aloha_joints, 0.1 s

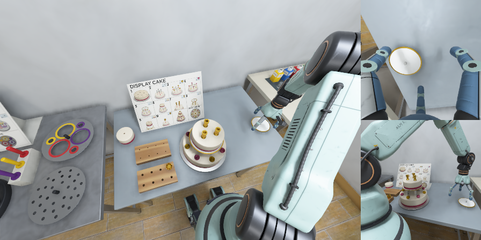R joints 46 38 97 11 40 -105, 338 -379 94, -1 1 -100, 63 78 1, 132, tips 0 -74 146, 64 37 147, -64 37 147. Torso joints 249. Base. Camera 43 191 746, 55 -15 -82, -27 -96 0
[0.805, 0.666, 1.698, 0.189, 0.691, -1.836, 0.93, 0.000, -0.074, 0.146, 0.064, 0.037, 0.147, -0.064, 0.037, 0.147, 0.249, 0.000, 0.000, 0.000]

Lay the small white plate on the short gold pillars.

[0.826, 0.780, 1.553, 0.183, 0.713, -1.847, 0.93, 0.000, -0.074, 0.147, 0.064, 0.037, 0.146, -0.064, 0.037, 0.147, 0.249, 0.000, 0.000, 0.000]
